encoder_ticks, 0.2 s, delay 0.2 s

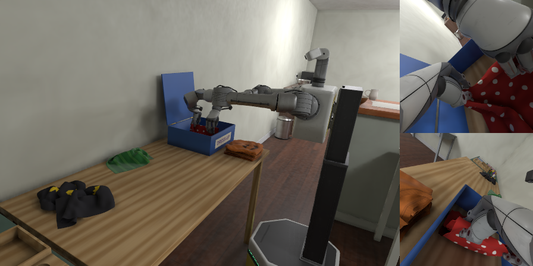R joints 75 36 -73 92 97 -52 -25, 642 33 891, 0 0 -100, 0 100 0, 0, tips 16 35 135, 25 51 135, 8 53 137, -11 52 132. L joints 84 32 -81 61 118 -51 -56, 783 33 908, 14 1 -99, -3 100 0, 0, tips 18 -48 132, 27 -61 136, 5 -57 135, -12 -52 132. Torso joints 692. Base. Camera -93 1580 1426, 45 -84 -31, -87 -49 7
2902,2460,1218,3100,3148,1461,1760,0,16,35,135,25,51,135,8,53,137,-11,52,132,3008,2409,1128,2742,3391,1465,1413,0,18,-48,132,27,-61,136,5,-57,135,-12,-52,132,692,0,0,2048

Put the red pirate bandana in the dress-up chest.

2868,2485,1218,3106,3146,1467,1724,0,22,81,111,17,28,122,5,38,128,-11,52,132,2993,2355,1130,2697,3372,1482,1410,0,23,-81,112,20,-35,124,5,-46,129,-12,-52,132,692,0,0,2048
